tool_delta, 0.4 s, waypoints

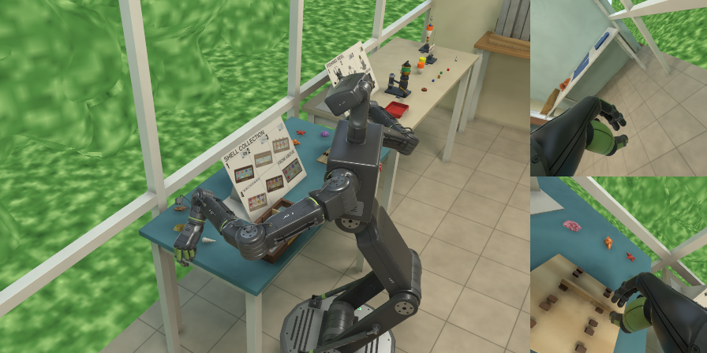R 388 1339 2227, 1 100 -1, -83 2 56, 13, tips 15 32 125, 24 61 125, 7 60 126, -10 40 66, -21 39 60. L -265 1292 1339, 8 99 -13, 56 6 82, 13, tips 15 -33 125, 24 -61 126, 6 -61 126, -10 -41 66, -22 -39 59. Base. Camera 1398, 0 57 82, 100 0 0

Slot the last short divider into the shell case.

R500501525500500500499t500500500i500500500m500500500r500500500l501500500 L500500500500500500500t500501500i500500500m500499500r500500500l500500500 B500500500
